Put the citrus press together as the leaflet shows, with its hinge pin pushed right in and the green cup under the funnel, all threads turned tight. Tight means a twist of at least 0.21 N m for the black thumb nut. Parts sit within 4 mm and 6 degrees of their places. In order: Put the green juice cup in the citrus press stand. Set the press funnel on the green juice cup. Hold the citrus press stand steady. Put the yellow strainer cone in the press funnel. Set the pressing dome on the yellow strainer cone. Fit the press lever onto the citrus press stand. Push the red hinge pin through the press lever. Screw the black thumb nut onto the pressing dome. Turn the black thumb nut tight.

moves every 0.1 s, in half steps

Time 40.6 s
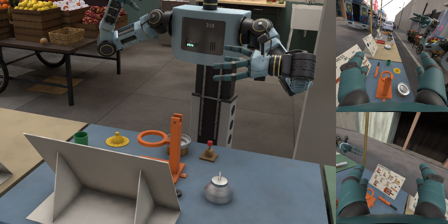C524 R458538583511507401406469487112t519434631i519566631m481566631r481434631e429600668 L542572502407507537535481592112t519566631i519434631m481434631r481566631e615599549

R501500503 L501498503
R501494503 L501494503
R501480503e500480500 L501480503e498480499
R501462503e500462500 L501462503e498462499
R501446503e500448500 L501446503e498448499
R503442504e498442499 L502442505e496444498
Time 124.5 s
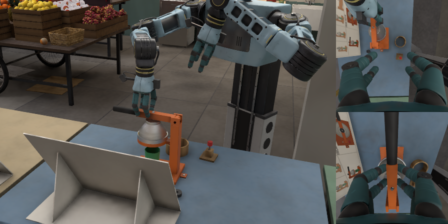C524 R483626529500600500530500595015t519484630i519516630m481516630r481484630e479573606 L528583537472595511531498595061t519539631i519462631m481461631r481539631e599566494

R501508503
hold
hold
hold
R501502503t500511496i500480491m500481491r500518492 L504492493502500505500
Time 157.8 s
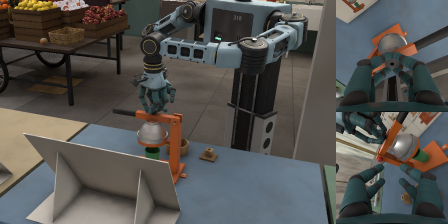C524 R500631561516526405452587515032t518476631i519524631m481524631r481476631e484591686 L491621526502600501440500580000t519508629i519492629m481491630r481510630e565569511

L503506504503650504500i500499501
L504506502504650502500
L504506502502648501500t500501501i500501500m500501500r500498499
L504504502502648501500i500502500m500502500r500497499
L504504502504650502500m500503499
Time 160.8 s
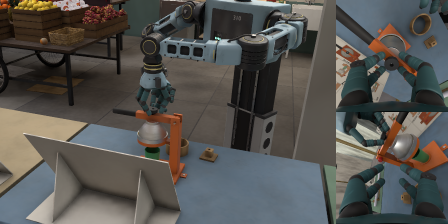C524 R500631562516526405452587515032t518476631i519524631m481524631r481476631e484591686 L491622527502600501585498553026t519521631i519479631m481478631r481522631e565566510

L503500499498354499500m500501500
L504500500496352498500
L504500500496350498500
L504498500496350498500
L502498501498350499500
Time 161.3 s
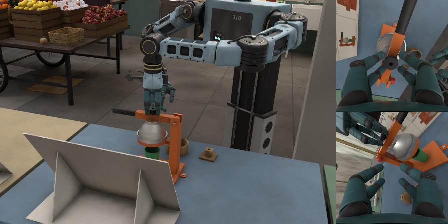C524 R500631562516526405452587515032t518476631i519524631m481524631r481476631e484591686 L491622527502600501491499600026t519521631i519479631m481478631r481522631e565567511

L502498501498352499500
L502500501498352499500
L504500500496352498500
L504500500497350496500
L504498500497350496500
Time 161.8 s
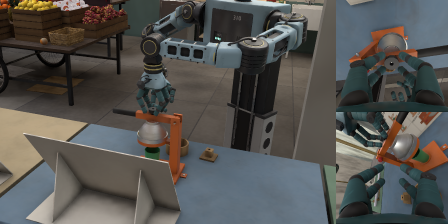C524 R500631562516526405452587515032t518476631i519524631m481524631r481476631e484591686 L491622527502600502407501536026t519521631i519479631m481478631r481522631e565569511

L504498502499352497500e497516505
L504498500496352498500
L503500499496352498500
L503500499496350498500
L502500501499350497500
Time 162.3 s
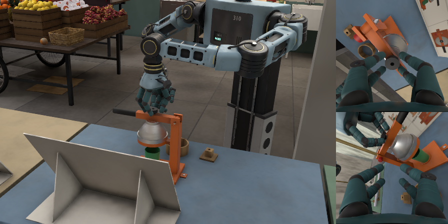C524 R500631562517526405452587515032t518476631i519524631m481524631r481476631e484591686 L491622527501600501426502433026t519521631i519479631m481478631r481522631e565571511

L504498502499352497500
L504498502499352497500
L504498500496352498500
L504500500497350496500
L503500499497350496500
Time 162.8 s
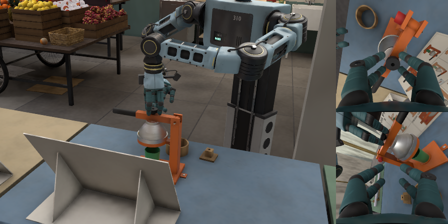C524 R500631562516526405452587515032t518476631i519524631m481524631r481476631e484591686 L491622527502600501527501404026t519521631i519479631m481478631r481522631e565574512

L503500499498350499500
L503500499498360499500e497522510
L504498500498402499500
L504498500498448499500
L504500502500482500500
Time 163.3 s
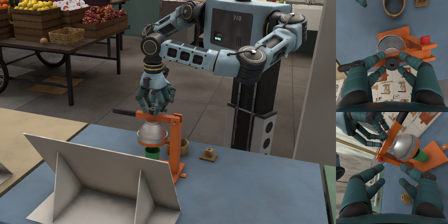C524 R500631562516526405452587515032t518476631i519524631m481524631r481476631e484591686 L491622527502600501587499450026t519521631i519479631m481478631r481522631e565577513

hold
hold
hold
L503496499500502500500t500495500i500505500m500505500r500495500
L504496497500504500500
L504494497500506500500t500495500i500505500m500505500r500495500
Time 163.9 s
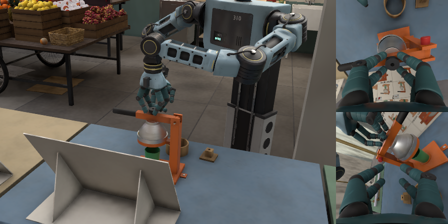C524 R500631562516526405452587515032t518476631i519524631m481524631r481476631e484591686 L491622527502600502586499449018t519517631i519482631m481482631r481518631e565577514

L504496497500512500500t500495500i500505500m500505500r500495500
L503498499500550500500t500495500i500505500m500505500r500495500
L503500499501592503500t500496499i500505498m500506498r500494498
L504502502503626504500t500490495i500516493m500516493r500484493
L504504500503642504500t500488495i500519492m500518492r500481492
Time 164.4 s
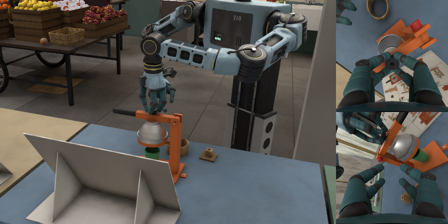C524 R500631562517526405452587515032t518476631i519524631m481524631r481476631e484591686 L491622526501600502547501412002t519509629i519491629m481491629r481510629e565575513

L504502500504648502500
L504502500501650503500r500485493
L504502500501650503500t499493497i500513494r500487494
L503502499501650503500t499495498i500510496m500509496r500489496
L503502499502650501500t499497499i500507497m500507497r500492497
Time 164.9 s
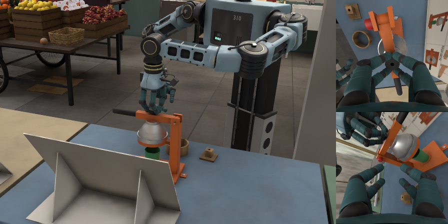C524 R500631562516526405452587515032t518476631i519524631m481524631r481476631e484591686 L491622526502600501442502419000t519507629i519492629m481492629r481509630e565572512

L503502499504650502500t499498499i500506498m500506498r500493497
L503502499504650502500t499498500i500505499m500505499r500494498
L502502501503650504500t499499500i500504499m500504499r500495498
L502502501503648504500i500503499m500503499r500496499
L502504501503650504500t499500500i500502499m500502499r500497499
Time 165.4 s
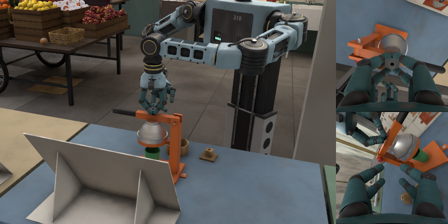C524 R500631562516526405452587515032t518476631i519524631m481524631r481476631e484591686 L491622526502600501401501516001t519508630i519491630m481491630r481510630e565569511

L502504501503650504500t499501501i500501500m500501500r500498500
L502504501503650504500i500501500m500501500r500499500
L504504502504650502500t500501501i500500501
L504504502504650502500m500501500
L504504502502650501500t499502500m500499500r500500499
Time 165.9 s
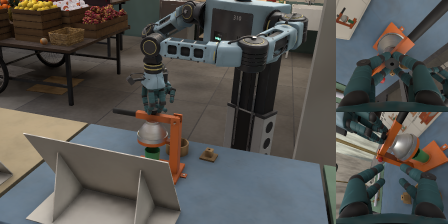C524 R500631561516526405452587515032t518476631i519524631m481524631r481476631e484591686 L491622526502600501471499596002t519509630i519490631m481490631r481510631e565567511

L504504502504650502500i500499500r500501500
L504504502504650502500
L504504502504650502500
L504502502503650504500t500501501i500502500m500502500r500498500
L504502502503650504500t500499500i500504499m500504499r500496499
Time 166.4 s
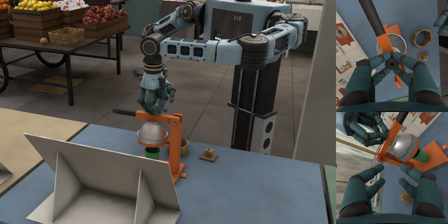C524 R500631562516526405452587515032t518476631i519524631m481524631r481476631e484591686 L491622526501600501573498568002t519509630i519490630m481490630r481510630e565566510

L504502502504648502500
L504504502502640501500i500503499m500503499r500497499
L504504502502600501500t499501500i500502499m500501499r500498499
L504502502502554501500t499501501i500501500m500501500r500499500
Lm500500501
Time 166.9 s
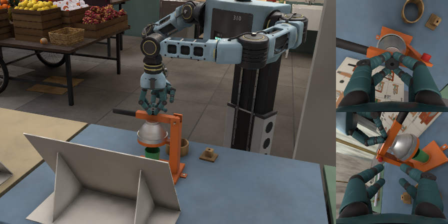C524 R500631562516526405452587515032t518476631i519524631m481524631r481476631e484591686 L491622526501600501600499498002t519509630i519490631m481490630r481510630e565565510

Lt500501501i500499500r500500501
hold
Lt499502500
L503500499500500500500m500499500
hold
hold
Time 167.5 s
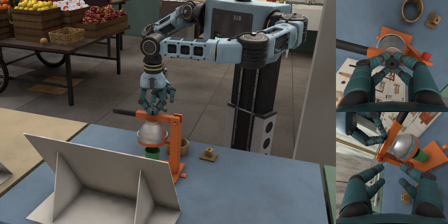C524 R500631562516526405452587515032t518476631i519524631m481524631r481476631e484591686 L491622526501600501600499497004t519510630i519490630m481490631r481510631e565565510

Lr500500499
L503500499500500500500
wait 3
L504500500500498500500
L505502503500494500500t500504501i500497501m500496501r500503501
Lt500508501i500492501m500491501r500508501
L505500503500486500500t500511501i500489501m500489501r500511501
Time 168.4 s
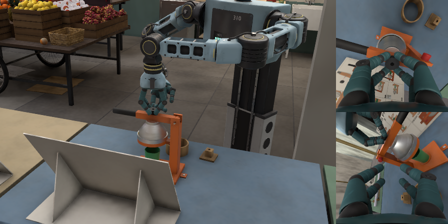C524 R500631561517526405452587515032t518476631i519524631m481524631r481476631e484591686 L491622526502600501600498499010t519514631i519488631m481487631r481512631e565565510

L504498502500450500500i500490500m500490500r500510500
L504498502498408499500i500494500
L502498501498374499500i500498500m500498500r500502500
L502500501498358499500
L503500499498352499500
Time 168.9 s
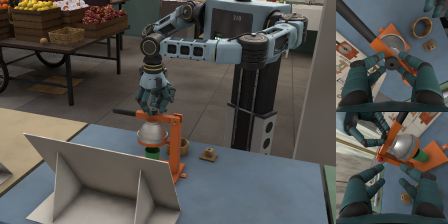C524 R500631562516526405452587515032t518476631i519524631m481524631r481476631e484591686 L491622527502600501580498560027t519521631i519478631m481478631r481522631e565565510

L504500500498350499500
L504498500498350499500
L504498500497350496500
L503498499497352496500
L502498501496352498500
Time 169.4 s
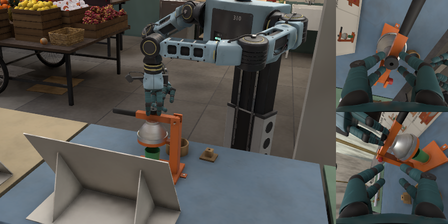C524 R500631562516526405452587515032t518476631i519524631m481524631r481476631e484591686 L491622527502600502481499598027t519521631i519479631m481478631r481522631e565566510

L504498502496350498500
L504500502498350499500
L504500500498350499500
L504500500498350499500
L504498500497350496500
